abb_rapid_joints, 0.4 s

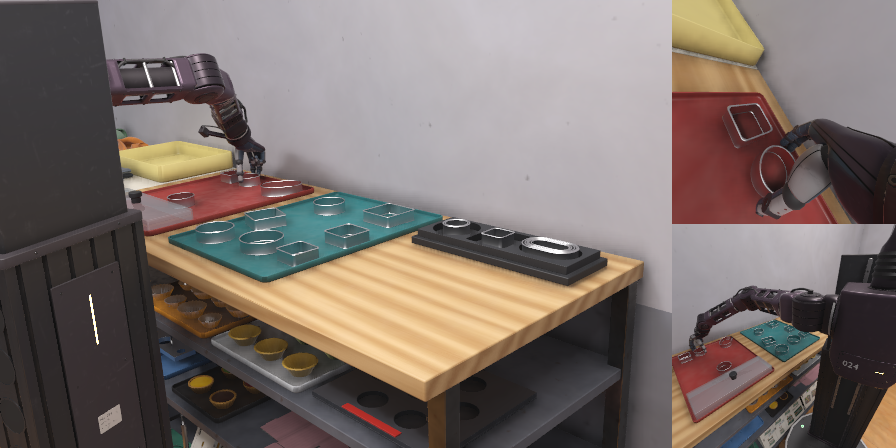R joints 89 115 -118 63 76 -34 46, 101 -762 29, -1 0 -100, 14 -99 0, 68, tips 12 -1 104, 20 79 105, 6 79 105, -8 33 55, -18 33 50. Torso joints 616. Base. Camera -1033 665 428, 50 -82 -29, -86 -51 -5
MoveAbsJ [89.2,114.7,-118.4,62.7,75.6,-34.1,46.1], vmax, fine, tool0;
g_MoveTo 67.9;
Set_thumb [12.5,-1.3,104.4];
Set_index [20.5,79.1,105.4];
Set_middle [5.7,79.3,105.4];
Set_ring [-8.1,33.3,55.1];
Set_little [-17.5,33.1,50.0];
Set_torso [615.6];
Set_base [0.0,0.0,0.0];

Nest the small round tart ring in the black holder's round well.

g_MoveTo 55.2;
Set_thumb [12.5,4.4,104.5];
Set_index [19.7,70.1,105.4];
Set_middle [5.7,72.9,105.5];
Set_ring [-8.2,33.4,54.4];
Set_little [-18.2,33.2,49.4];
Set_base [-0.1,0.1,0.0];
